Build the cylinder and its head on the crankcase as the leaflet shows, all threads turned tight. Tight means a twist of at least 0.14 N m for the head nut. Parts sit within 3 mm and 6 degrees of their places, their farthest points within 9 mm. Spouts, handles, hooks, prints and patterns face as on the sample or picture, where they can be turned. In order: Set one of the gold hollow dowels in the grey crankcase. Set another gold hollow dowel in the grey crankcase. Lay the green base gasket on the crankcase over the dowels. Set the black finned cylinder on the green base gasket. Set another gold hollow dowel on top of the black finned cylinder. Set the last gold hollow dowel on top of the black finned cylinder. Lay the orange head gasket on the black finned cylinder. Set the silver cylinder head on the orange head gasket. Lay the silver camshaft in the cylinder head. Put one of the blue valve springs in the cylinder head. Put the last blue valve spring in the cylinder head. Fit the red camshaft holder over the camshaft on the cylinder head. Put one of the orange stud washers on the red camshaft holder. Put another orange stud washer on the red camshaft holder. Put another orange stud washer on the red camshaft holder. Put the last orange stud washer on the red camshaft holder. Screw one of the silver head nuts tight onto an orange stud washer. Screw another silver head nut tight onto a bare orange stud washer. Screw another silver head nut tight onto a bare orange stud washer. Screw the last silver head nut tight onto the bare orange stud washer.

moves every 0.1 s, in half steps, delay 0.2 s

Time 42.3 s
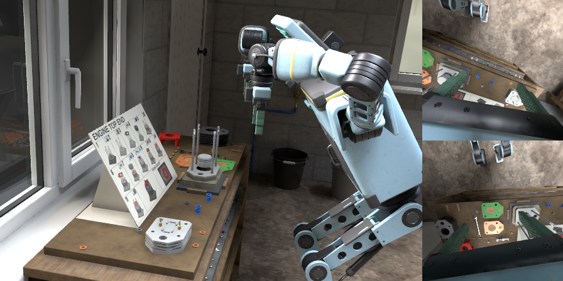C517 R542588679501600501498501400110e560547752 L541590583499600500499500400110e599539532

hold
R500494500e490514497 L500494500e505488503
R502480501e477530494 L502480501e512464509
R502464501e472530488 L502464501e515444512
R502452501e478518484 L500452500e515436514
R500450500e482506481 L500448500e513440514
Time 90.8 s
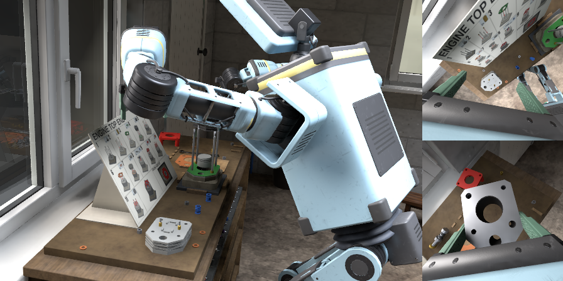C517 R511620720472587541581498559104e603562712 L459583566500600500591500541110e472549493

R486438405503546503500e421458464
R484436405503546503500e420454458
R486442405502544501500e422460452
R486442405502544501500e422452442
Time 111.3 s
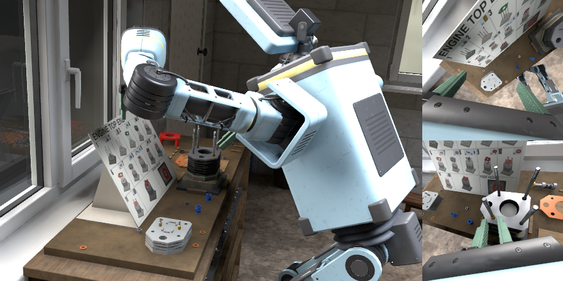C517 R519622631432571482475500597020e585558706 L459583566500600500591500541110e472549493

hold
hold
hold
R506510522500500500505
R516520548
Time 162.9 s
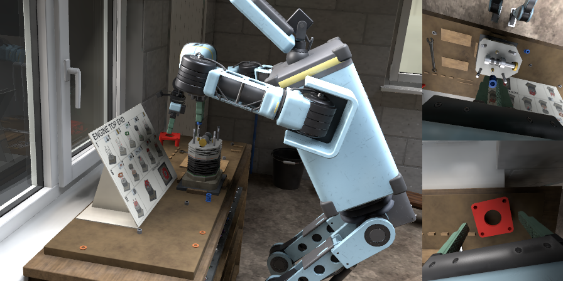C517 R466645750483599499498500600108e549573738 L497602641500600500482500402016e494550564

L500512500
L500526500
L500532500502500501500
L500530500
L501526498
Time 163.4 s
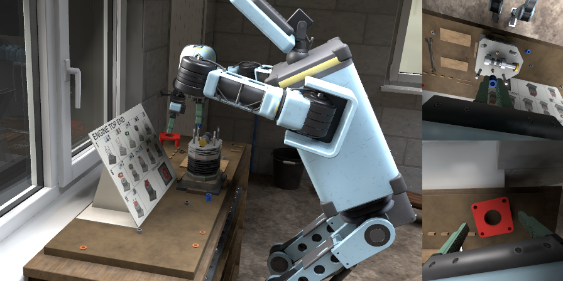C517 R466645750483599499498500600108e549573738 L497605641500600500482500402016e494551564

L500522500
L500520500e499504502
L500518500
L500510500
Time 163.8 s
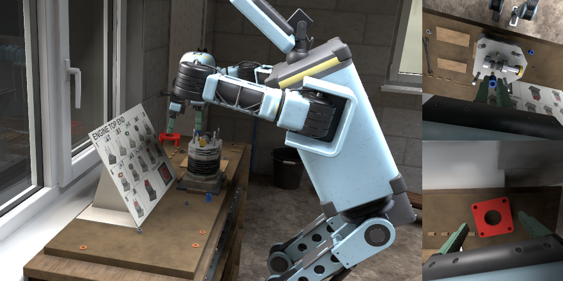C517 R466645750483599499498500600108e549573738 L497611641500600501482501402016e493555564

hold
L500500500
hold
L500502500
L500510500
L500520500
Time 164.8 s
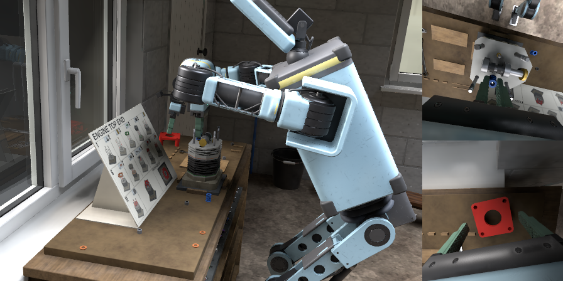C517 R466645750483599499498500600108e548573738 L497617641500600501482501402016e493557564

L500504500
hold
L500504500501500498510
L500504500501500498508
hold
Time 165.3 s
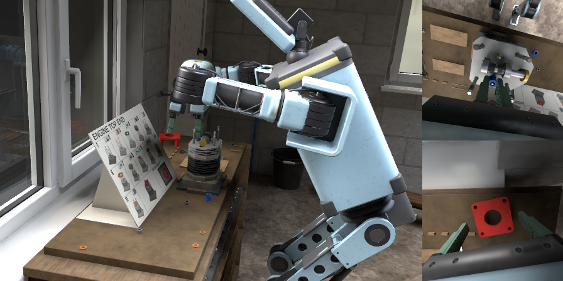C517 R466645750483599499498500600108e548573738 L497618641499600501482501402016e493557564

hold
L500496500
L500476500
L502452499500502500500
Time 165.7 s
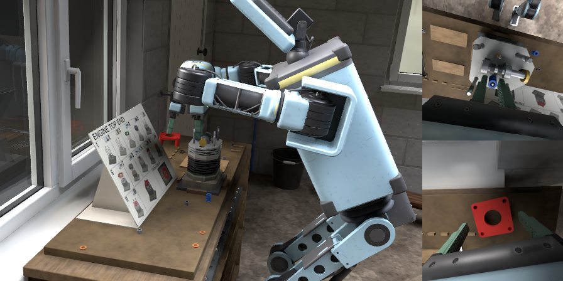C517 R466645750483599499498500600108e548573738 L497618641500600501482501402024e493558564

L507438496500508500500
L518438488498518499506
L540450474500544500500
L561466458500570500500e499480467
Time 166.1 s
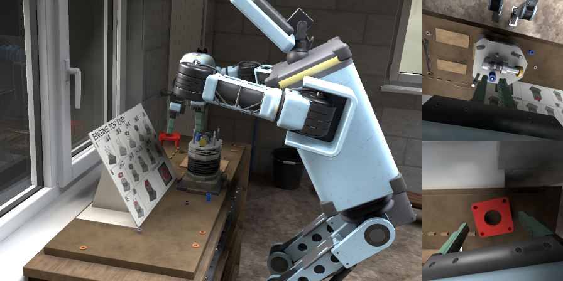C517 R466645750483599499498500600108e548573738 L498609641500600501480501402024e493554563

L569486444500582500500
L565504437498578499500
L541538434498556499500
L513570435500534500500
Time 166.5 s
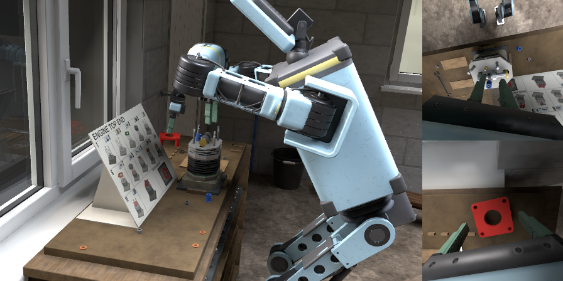C517 R466645750483599499498501600108e548573738 L510602632500600501438501421030e493550556

L496588439
L488592443498504499500e496550447
L485592446e500546448
L484592450e502548447
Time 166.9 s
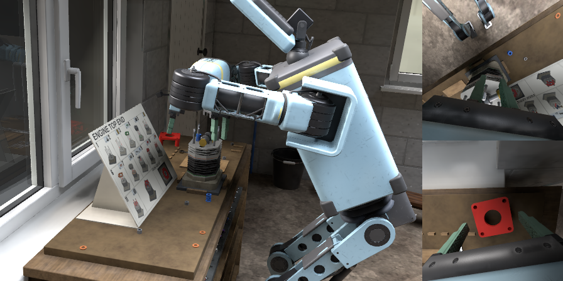C517 R466645750483599499498500600108e548573738 L514614618500600501418500443030e491558545

L485590448e506550448
L484586450e509548451
L488570460e510538457
L491550473e507524473
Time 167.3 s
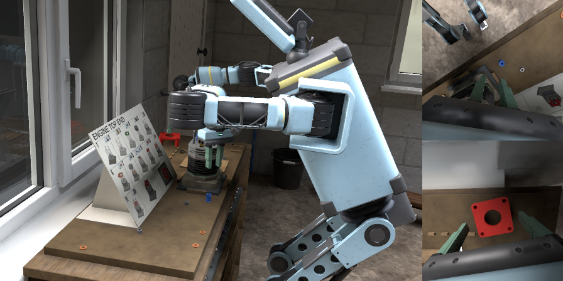C517 R466645750483599499498500600108e549573738 L511635607500600500418500443030e492569533

R500502500 L495526486
hold
hold
hold
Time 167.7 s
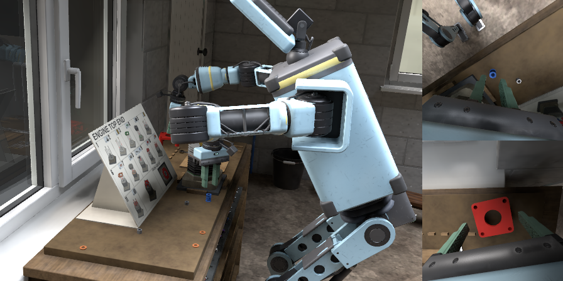C517 R466645750483599499498500600108e548573738 L509647600500600500418500443030e493575527

hold
L498516499
L500534500
L501538498501500498500
L500532500
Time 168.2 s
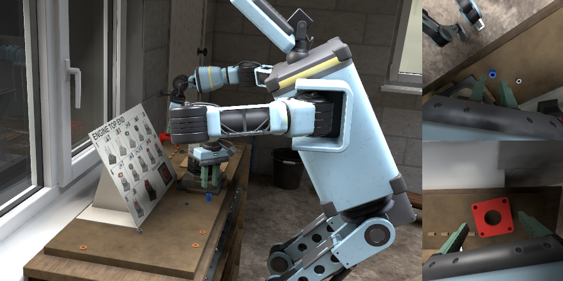C517 R466645750483599499498500600108e548573738 L509648600500600499418499443030e493576527

L500528500
L500524500
L500514500
hold
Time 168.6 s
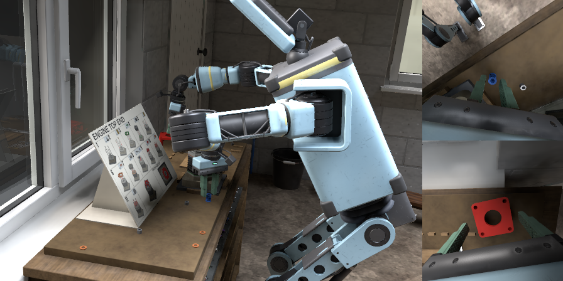C517 R466645750483599499498500600108e548573738 L509655600500600500418500443030e494580527

hold
L502500501500500500470
hold
hold
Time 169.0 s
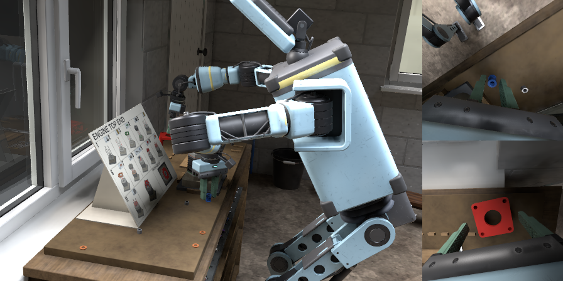C517 R466645750483599499498500600108e548573738 L509657600500600500418500443030e494582527

hold
hold
hold
L499476502
L501450504500498500500
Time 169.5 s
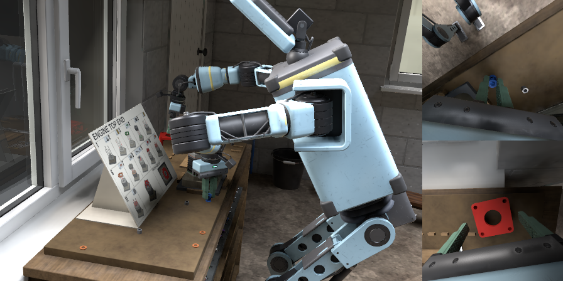C517 R466645750483599499498500600108e548573738 L509657600500600500418500443017e494582527

L507426514500494500500
L514412525500490500500
L516404531500488500500e490444528
L516402533500488500500
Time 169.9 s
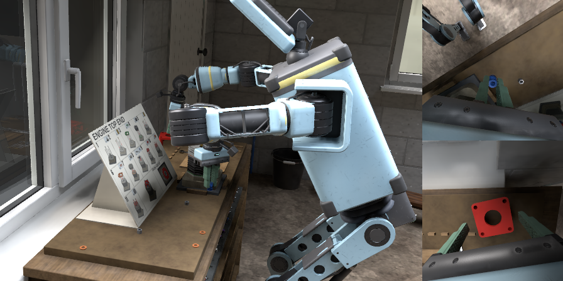C517 R466645750483599499498500600108e548573738 L510645602500600500420500440017e493577528

L518402534500488500500
L518404534498486499500
L516404533498486499500
Re500498500 L515406537500484500500e504440538
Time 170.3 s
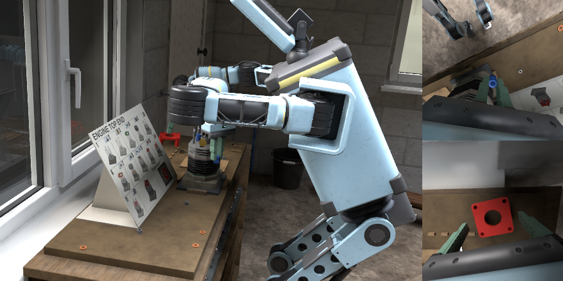C517 R466645750483599499498500600108e548573738 L514623610500600500426500433017e491565535

L509414552500474500500e506440547
L498428568501460498500e509450560
L484460583501444498500
L474492588500434500500
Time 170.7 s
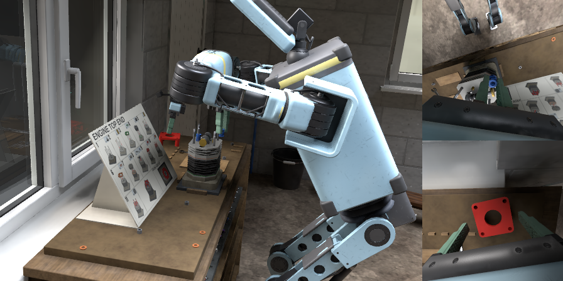C517 R466645750483599499498500600108e548572738 L516603620501600500438501421017e492552545

L474512574499444502500
L478516552501460502500
L487512525502478501500
L496506507
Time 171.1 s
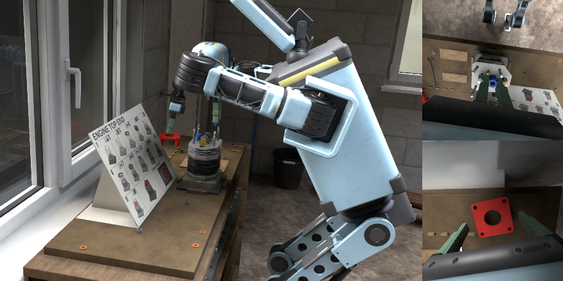C517 R466645750483599499498500600108e548572738 L512601637501600500476500403017e494548560

hold
hold
L500514500
L500526500
L500532500
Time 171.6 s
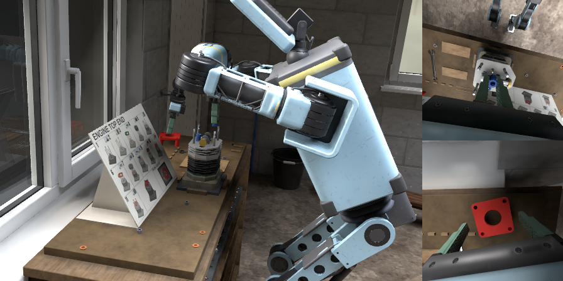C517 R466645750483599499498500600108e548572738 L510602639501600501483501402017e494548563

L500530500
L500526500
L500522500
L500520500
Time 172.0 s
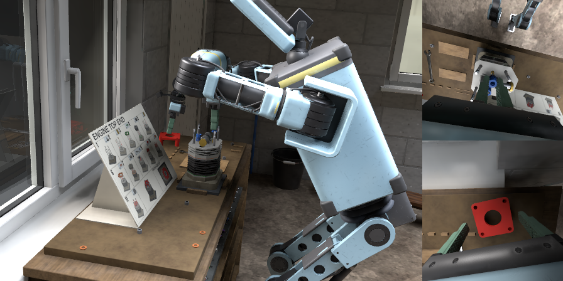C517 R466645750483599499498500600108e548572738 L511609639501600500483501402017e494552563

L500518500
L500510500
L500504500
hold
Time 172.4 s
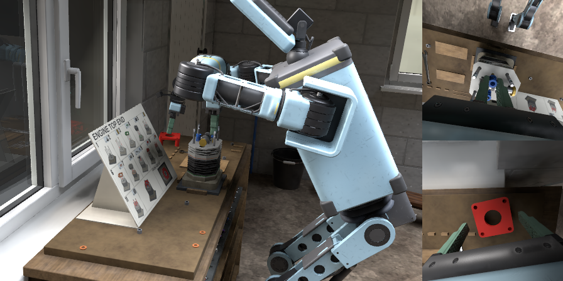C517 R466645750483599499498500600108e548572738 L510613639501600501483501402017e493554563

hold
L500510500
L500520500e498500499
L500522500e500502500
L500516500e499506502
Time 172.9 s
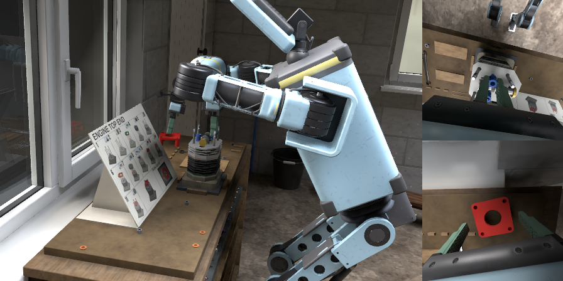C517 R466645750483599499498500600108e548572738 L510614639501600501482501402017e493555563

L500510500e499506498
L500504500e499506502
Le500500500
hold
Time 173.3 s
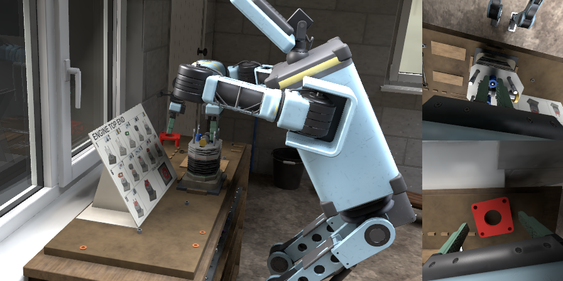C517 R466645750483599499498500600108e548572738 L510618639501600501482501402017e493556563

hold
L500504500500500500510
L500504500500500500508
hold
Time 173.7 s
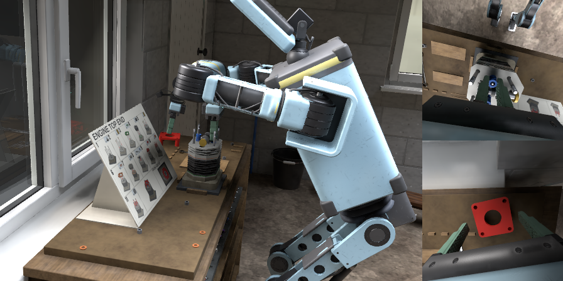C517 R466645750483599499498500600108e548572738 L510618639501600501482501402017e493556564

hold
L500494500
L500474500
L499452498
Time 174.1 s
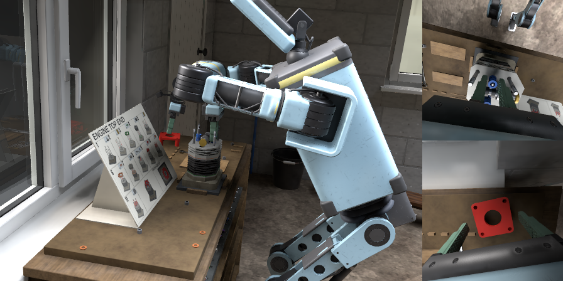C517 R466645750483599499498500600108e548572738 L510618639501600500482501402025e493556564

L500436492
L499432479500496500506
L497434451500490500500
L494440422500484500500
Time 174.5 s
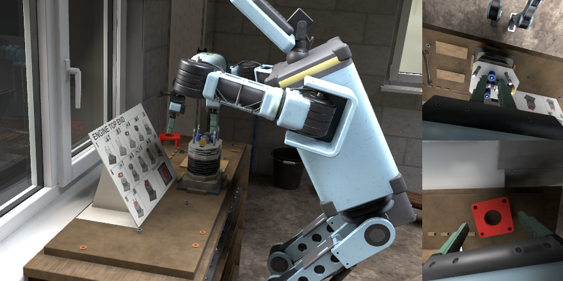C517 R466645750483599499498500600108e548572738 L510609638501600501483501402025e494551562

L495454403500480500500
L495472397500480500500
L494504399498482499500e509498399
L496534401498484499500
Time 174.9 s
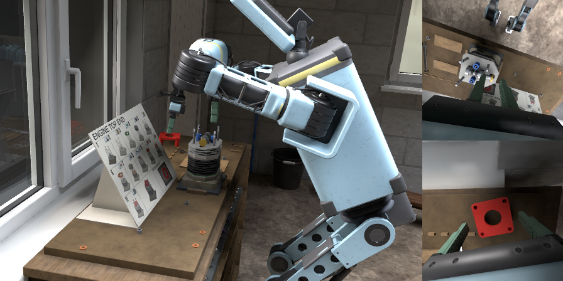C517 R466645750483599499498501600108e548572738 L510596623500600501494501400031e494545547

L495556410498486499500
L494566414498488499500
L496570416500488500500
L495570418500488500500
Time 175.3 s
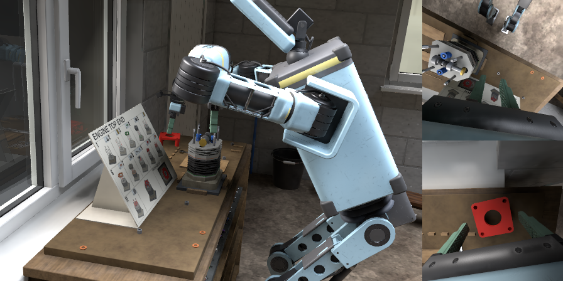C517 R466645750483599499498500600108e548572738 L509602601500600501506501400031e496548525

L495570418498488499500e537542417
L496570416498488499500e544538414
L496568416500488500500e553538419
L497568418500488500500e558540422
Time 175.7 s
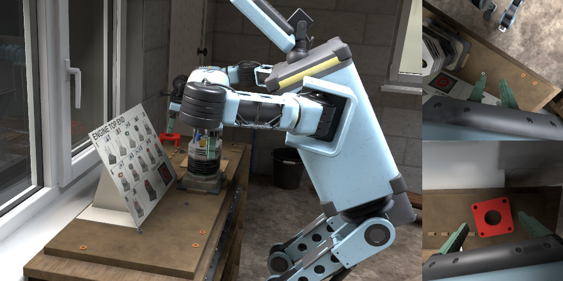C517 R466645750483599499498500600108e548572738 L507617583500600501515501401031e502559505

L495570418500488500500e563534426
L495570418500488500500
L495568418500488500500
L494564422500488500500
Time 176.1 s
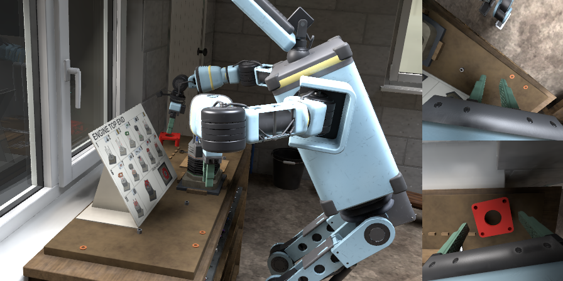C517 R466645750483599499498500600108e548572738 L507633564500600501524501403031e515567488

L496554437500490500500
L497538456499494502500
L498518477
L500506494498498499500
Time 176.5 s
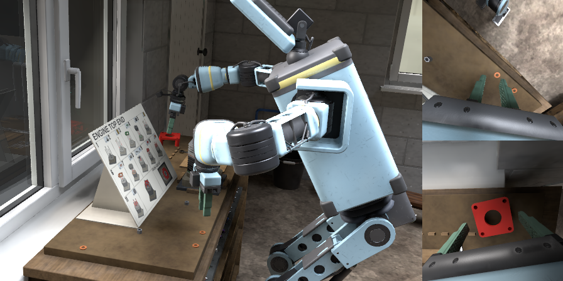C517 R466645750483599499498500600108e548572738 L506647547501600501532501405031e530572476

L500500500
hold
hold
hold
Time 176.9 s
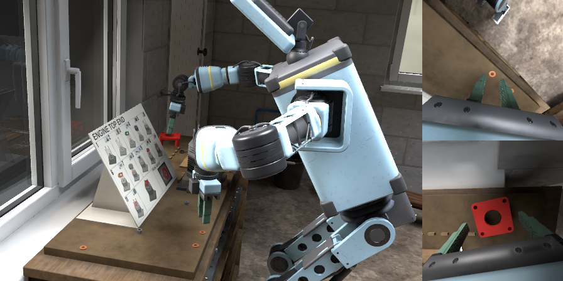C517 R466645750483599499498500600108e548572738 L506650544500600500534500406031e532573475

R500514500
R500530500500502500500
R500536500
R501532498
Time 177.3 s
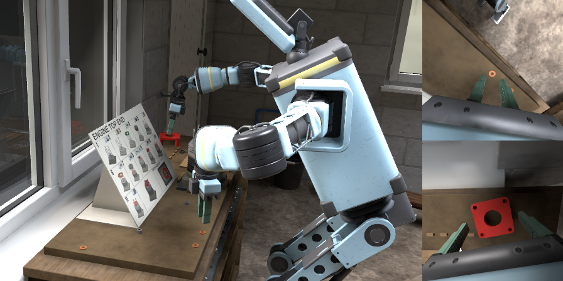C517 R466647750483599499498500600108e548573738 L506649544500600500534500406031e532573475

R501528498
R500526500
R500516500
hold
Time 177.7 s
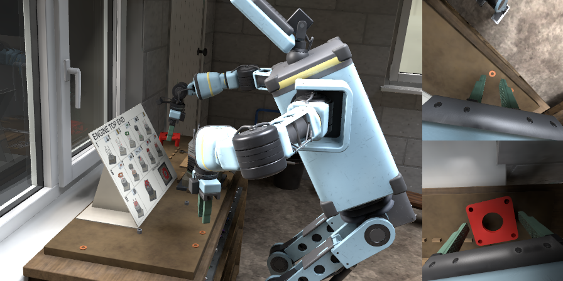C517 R466654750483599499499500600108e547577737 L506649544500600500534500406031e532573475

hold
R500500500500500500460
R500500500500500500460
R500500500500500500460
R500500500500500500460
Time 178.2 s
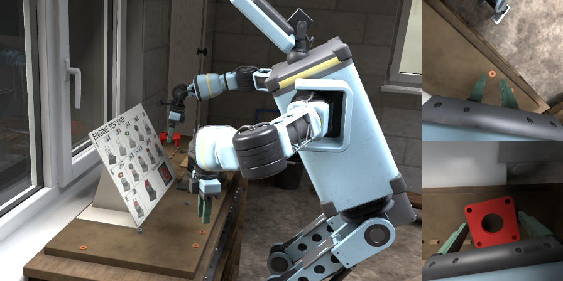C517 R466655750483599499499500600103e547578736 L506649544500600500534500406031e532573475

R500500500500500500490
R500500500500500500490
R500500500500500500490
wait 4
R500476500
R504454493500498500500
R510440470500490500500
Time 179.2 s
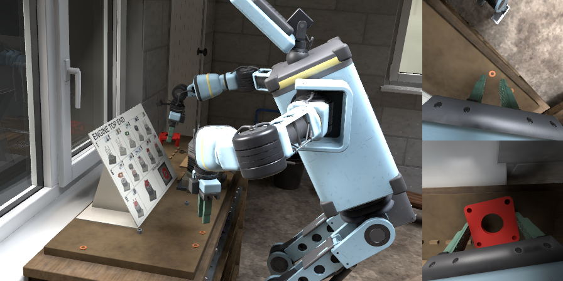C517 R466655750483599499499500600092e547578736 L506649544500600500534500406031e532573475

R519436443500484500500
R526436428500480500500
R530438421500476500500
R530440419500476500500
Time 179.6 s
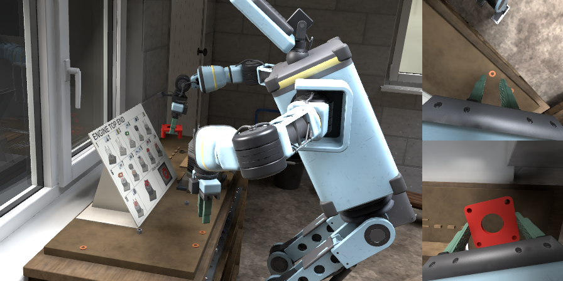C517 R469642742483599498490500600092e552571740 L506649544500600500534500406031e532573475

R530440419498476499500e518466509
R531440417498476499500
R531438415498476499500
R531440415501476498500
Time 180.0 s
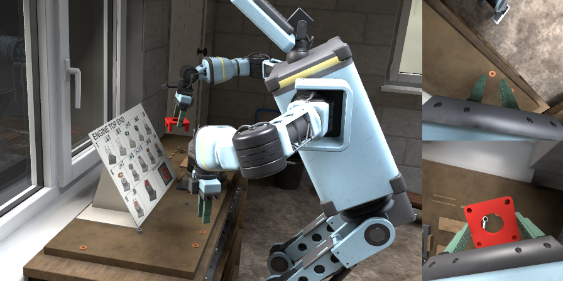C517 R475629724483598495472500596092e558564744 L506649544500600500534500406031e532573475

R529438417501476498500
R529440417498476499500
R529440417498476499500
R531442415498474499500
